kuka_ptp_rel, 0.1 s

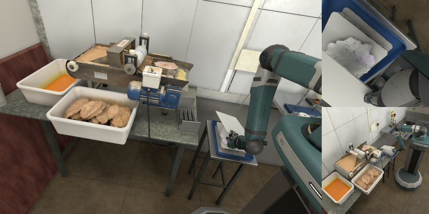R joints 89 89 121 -80 -166, 43 -399 816, -13 -99 -5, 20 2 -98, 0, tips 16 42 124, 16 53 125, 6 45 63. Torso joints 815. Base. Camera 513 283 1465, -7 -79 -60, -99 0 12

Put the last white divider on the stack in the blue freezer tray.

PTP_REL {A1 0.81, A2 -1.05, A3 -0.21, A4 5.86, A5 -1.19}
